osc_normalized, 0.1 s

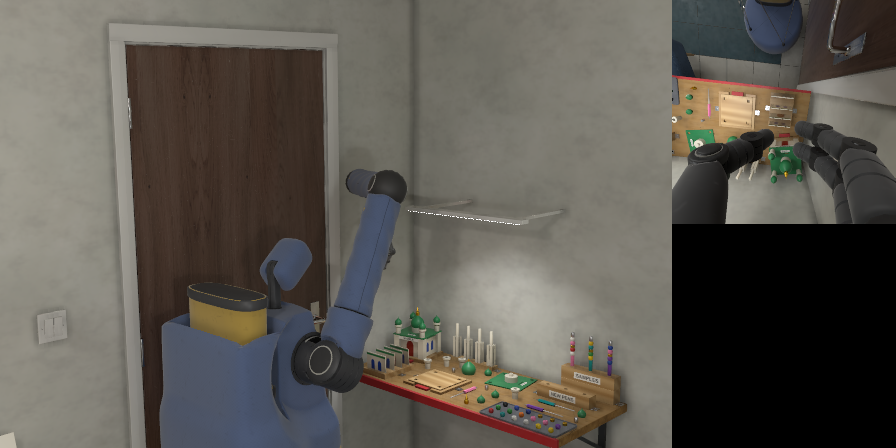R 687 139 423, 0 0 -100, 0 100 0, 25, tips 0 -24 177, 15 23 178, -15 23 178. Base. Camera -1581 -1869 1049, 71 69 -16, 70 -72 -1

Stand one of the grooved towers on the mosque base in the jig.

[0.004, -0.004, -0.033, 0.000, 0.000, 0.000, 0.67, 0.000, 0.000, 0.000, 0.000, 0.000, 0.000, 0.000, 0.000, 0.000, 0.000, 0.000, 0.000]
